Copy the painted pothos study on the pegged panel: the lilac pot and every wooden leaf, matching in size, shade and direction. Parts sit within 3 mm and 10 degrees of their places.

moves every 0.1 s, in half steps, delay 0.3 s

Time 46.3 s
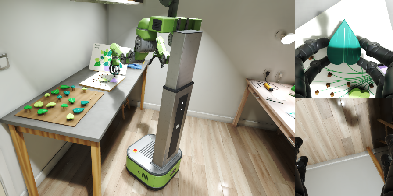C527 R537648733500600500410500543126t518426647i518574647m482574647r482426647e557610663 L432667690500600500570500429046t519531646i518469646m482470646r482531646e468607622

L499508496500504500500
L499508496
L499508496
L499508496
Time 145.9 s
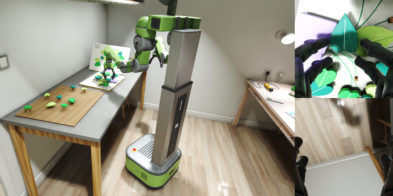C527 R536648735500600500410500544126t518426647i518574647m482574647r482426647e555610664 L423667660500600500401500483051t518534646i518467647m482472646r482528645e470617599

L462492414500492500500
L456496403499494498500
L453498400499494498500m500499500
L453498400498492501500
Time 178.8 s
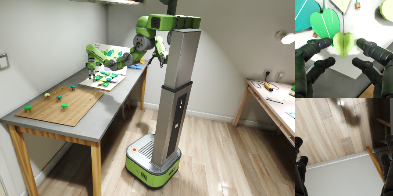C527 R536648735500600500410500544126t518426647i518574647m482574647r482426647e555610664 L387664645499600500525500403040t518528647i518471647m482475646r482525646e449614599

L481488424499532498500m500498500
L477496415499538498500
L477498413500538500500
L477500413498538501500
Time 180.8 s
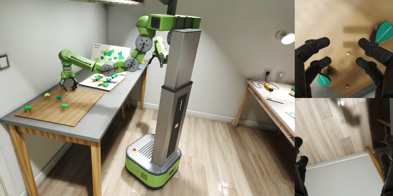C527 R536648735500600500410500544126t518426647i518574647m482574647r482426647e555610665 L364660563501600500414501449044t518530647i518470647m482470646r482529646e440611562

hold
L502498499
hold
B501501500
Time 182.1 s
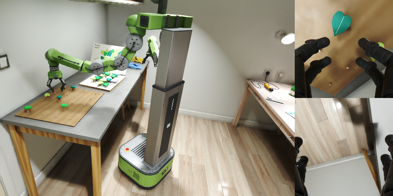C527 R512648734500600500410500544126t518426647i518574647m482574647r482426647e529610664 L339660559501600500410501455044t518530647i518470647m482470646r482529646e413610560

hold
hold
hold
hold
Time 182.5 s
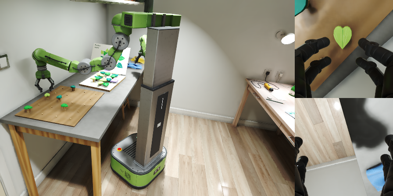C527 R499648733500600500410500544126t518426647i518574647m482574647r482426647e519610663 L326660558501600500410501455044t518530647i518470647m482470646r482529646e403610559

hold
hold
hold
hold
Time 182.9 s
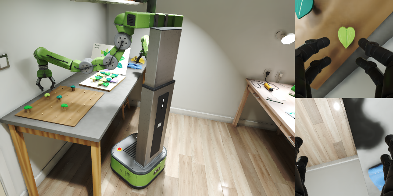C527 R501648733499600500410500544126t518426647i518574647m482574647r482426647e519610663 L328659559500600500410500456044t518530647i518470647m482470646r482529646e403610559

hold
hold
L504514499
L503530497
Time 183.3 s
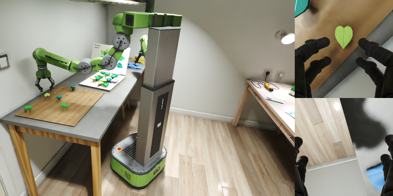C527 R500648733500600500410500544126t518426647i518574647m482574647r482426647e519610663 L327660558500600500410501456044t518530647i518470647m482470646r482529646e403610559

L503540497
L501538497t500496499i500503500m500502500r500497500
L502526499t500494499i500505500m500505500r500495500
L502510499t500494500i500505500
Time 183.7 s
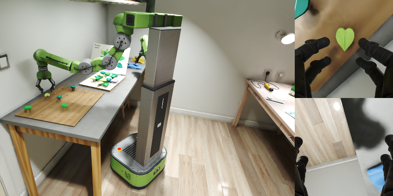C527 R500648733500600500410500544126t518426647i518574647m482574647r482426647e519610663 L327664558501600500410501456044t518530647i518470647m482470646r482529646e404612559

L502502499t500495500i500505500m500505500r500495500
L502500499t500499500i500502500m500501500r500499500
Lt500497499i500506499m500505499r500495499
Lm500504499
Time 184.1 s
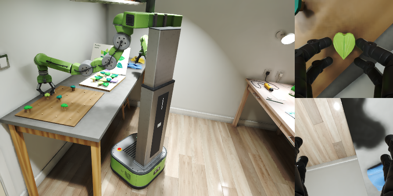C527 R500648733500600500410500544126t518426647i518574647m482574647r482426647e519610663 L327669558501600500410501456034t518524647i518474647m482474646r482525646e404613559

Lt500496499i500506498m500504499r500496499
L504496499m500503500
L504490499r500498500
L503480501i500505499m500501500
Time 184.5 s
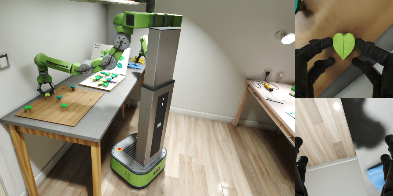C527 R500648733500600500410500544126t518426647i518574647m482574647r482426647e519610663 L327669558501600500410501456032t518524647i518476647m482479646r482520646e404613559

L504456505501498502500
L508438512500496500500
L522432535500492500500
L538442561500486500500
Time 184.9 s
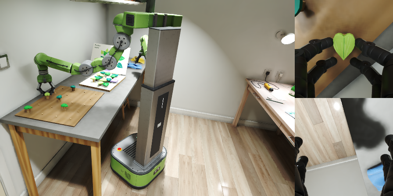C527 R500648733500600500410500544126t518426647i518574647m482574647r482426647e519610663 L328666558500600500410500455031t518523647i518476646m482481646r482518646e404613559

L550464582499482498500
L554484596499478498500
L558496601499476498500
L558500601501476497500
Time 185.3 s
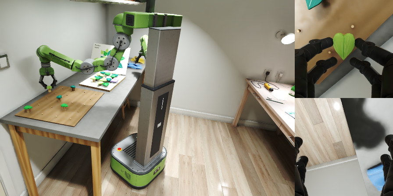C527 R500648733500600500410500544126t518426647i518574647m482574647r482426647e519610663 L333654567499600500414499449031t518523647i518476646m482481646r482518646e409612564

L558500601501478497500
L557500599501478497500
L557500599502476499500
L557498599502476499500
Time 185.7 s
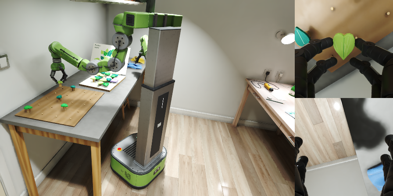C527 R500648734500600500410500544126t518426647i518574647m482574647r482426647e519610663 L344653588499600500424499435031t518523647i518476646m482481646r482518646e417615572

L559498598501478497500
L557500597499478498500
L557500597500476500500
L557498597502476499500
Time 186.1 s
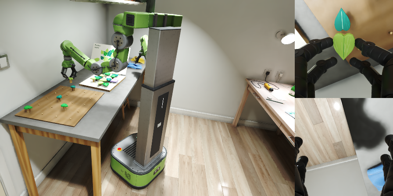C527 R500648733500600500410500544126t518426647i518574647m482574647r482426647e519610663 L356653609499600500436499423031t518523647i518476646m482481646r482518646e423617580

L557498597502478499500
L557498597502478499500
L556498595502478499500
L556500595502476499500
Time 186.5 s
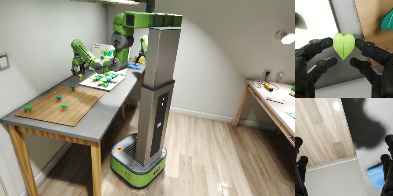C527 R500648734500600500410500544126t518426647i518574647m482574647r482426647e519610663 L368653631500600499451499413031t518523647i518476646m482481646r482518646e426618589

L552508588502478499500
L546514577502482499500
L530520549502488499500
L516522522
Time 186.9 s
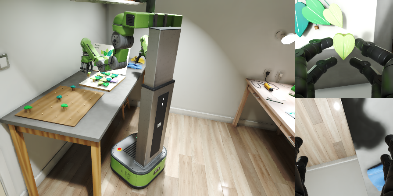C527 R500648734500600500410500544126t518426647i518574647m482574647r482426647e519610663 L380653652500600499466499406031t518523647i518476646m482481646r482518646e428618600

L506514504
L501504497503500501500
hold
hold
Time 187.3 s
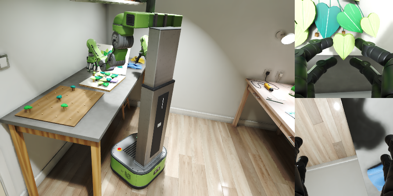C527 R500648734500600500410500544126t518426647i518574647m482574647r482426647e519610663 L385658661500600499473499404031t518523647i518476646m482481646r482518646e430620604

hold
hold
L499498496
hold
hold
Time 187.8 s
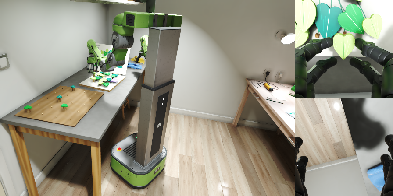C527 R500648734500600500410500544126t518426647i518574647m482574647r482426647e519610663 L385658661500600500474500404031t518523647i518476646m482481646r482518646e430621603

hold
L501504496
L501510496503500501500
L499520496
L499524496
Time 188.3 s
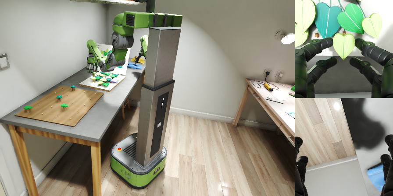C527 R500648734500600500410500544126t518426647i518574647m482574647r482426647e519610663 L385658661500600500473500404031t518523647i518476646m482481646r482518646e430621603

L501520496
L501512497
L501508497
L501508497
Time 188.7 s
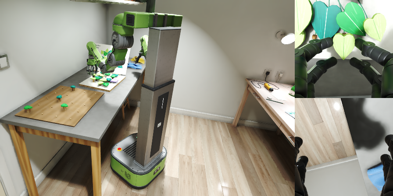C527 R500648734500600500410500544126t518426647i518574647m482574647r482426647e519610663 L384663661499600501474500404031t518523647i518476646m482481646r482518646e430623602

L501512497
L501512497
hold
hold
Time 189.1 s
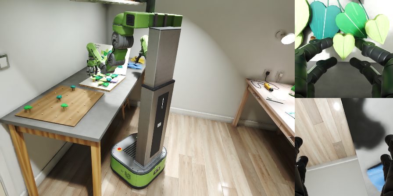C527 R500648734500600500410500544126t518426647i518574647m482574647r482426647e519610663 L385665661499600501474501404031t518523647i518476646m482481646r482518646e431624602

hold
hold
hold
Lt500498500i500503500
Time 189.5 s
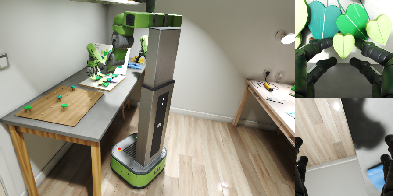C527 R500648734500600500410500544126t518426647i518574647m482574647r482426647e519610663 L385666661499600501474501404031t518523646i518476646m482481646r482518646e431624602

L501498497t500499500i500501500
Lt500501500i500499500m500499500r500501500
L499496496t500502500i500499500m500498500r500502500
Lt500503500i500498500m500497500r500503500
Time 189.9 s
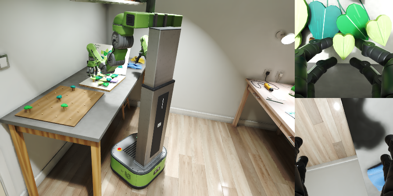C527 R500648734500600500410500544126t518426647i518574647m482574647r482426647e519610663 L385666661499600501474500404032t518523647i518475647m482481646r482518646e431624602

L501494497t500503500i500497500m500497500r500503500
L501488497t500503500m500494501r500507501
L501482496t500501500i500499500
L497478480t500502500i500498500m500494501r500507501
